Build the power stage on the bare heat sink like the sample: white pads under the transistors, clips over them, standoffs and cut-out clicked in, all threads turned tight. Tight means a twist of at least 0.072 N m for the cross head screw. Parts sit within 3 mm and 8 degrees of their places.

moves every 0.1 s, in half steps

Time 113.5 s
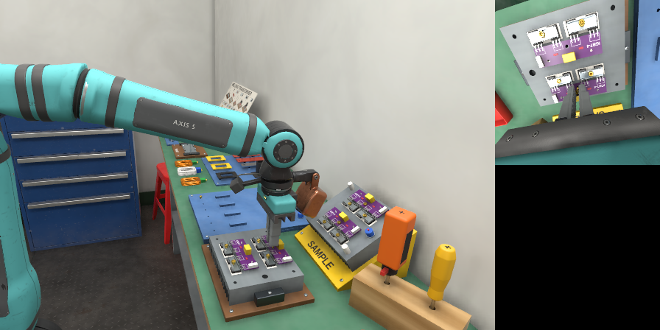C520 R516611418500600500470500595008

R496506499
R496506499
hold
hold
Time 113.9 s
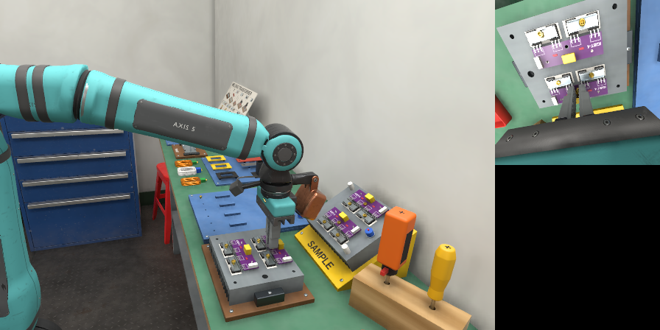C520 R516612418500600500470500595008

R498498499
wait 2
R498500499
R498502499500500500510
R498502499500500500506
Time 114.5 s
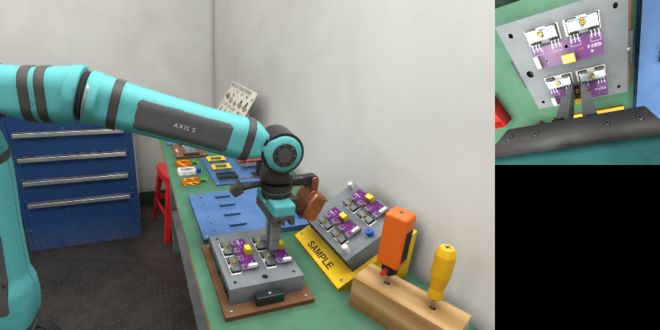C520 R516613418500600500470500595018

hold
hold
hold
hold
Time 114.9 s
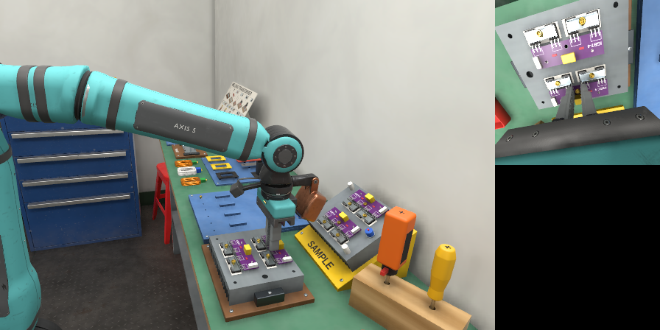C520 R516613418500600500470500595014

hold
hold
hold
hold
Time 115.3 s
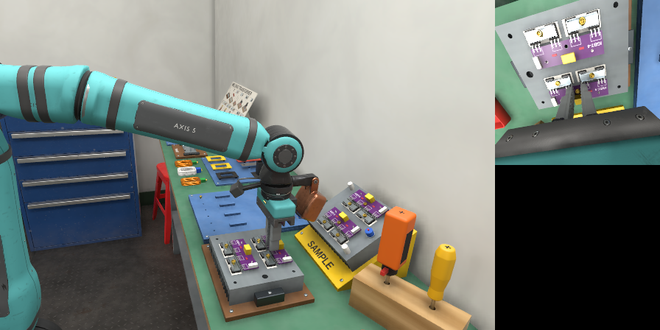C520 R516613418500600500470500595014

hold
hold
hold
hold
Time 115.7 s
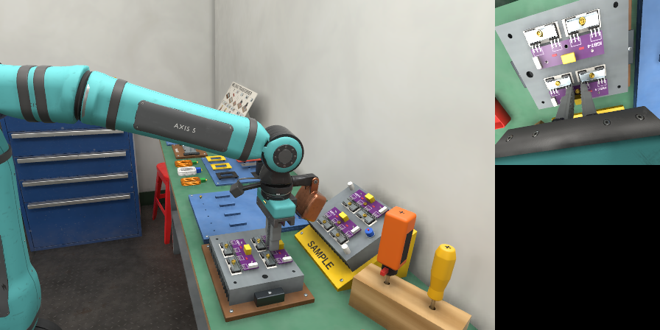C520 R516613418500600500470500595014

R498478499
R494462504
R475458532
R453470569
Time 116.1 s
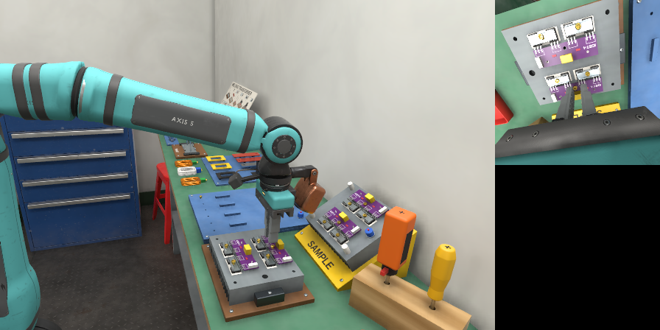C520 R514608420500600500470500595014

R428490607
R412502631500500500503
R404510642
R402510647
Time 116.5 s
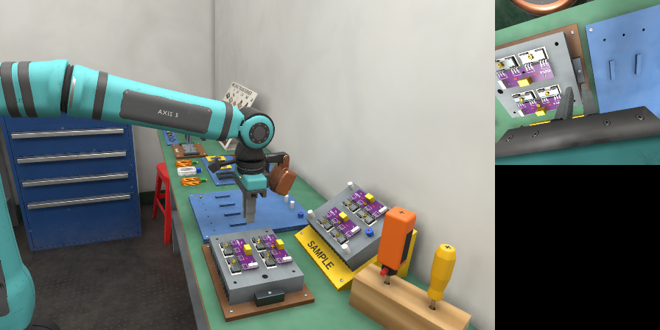C520 R500609442500600499470501595017

R401510647
R402512649
R400512649
R402514649
